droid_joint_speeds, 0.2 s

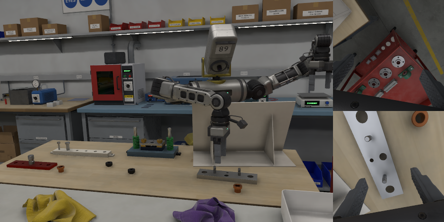R joints 105 28 -110 72 -73 83 -15, 544 -174 92, 0 0 -100, 82 -57 0, 72. L joints 163 70 -130 99 -64 116 -134, 334 397 296, 0 0 -100, -33 95 0, 110. Torso joints 392. Base. Camera 1505 -554 467, -96 18 -19, 19 98 -4

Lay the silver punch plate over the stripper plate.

[-0.01, 0.00, 0.00, -0.02, 0.00, 0.00, -0.01, 0.34, -0.01, -0.01, 0.00, -0.01, 0.00, -0.01, -0.01, 0.00, 0.000, -0.009, 0.000, 0.31]
